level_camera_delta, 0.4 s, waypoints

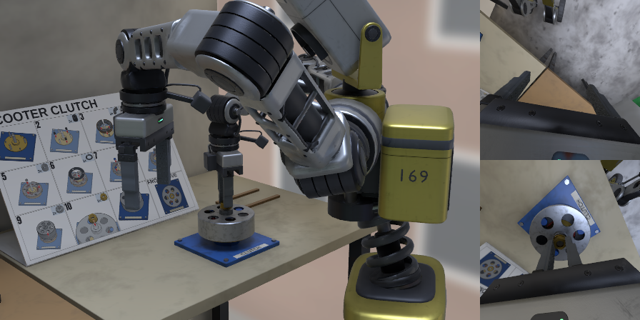R -38 508 1430, 0 100 0, 33 0 -94, 22. L -142 322 964, 0 100 0, -27 0 -96, 110. Base. Camera 618, 0 28 96, 100 1 0

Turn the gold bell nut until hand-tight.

R500500500500523500479 B500500500
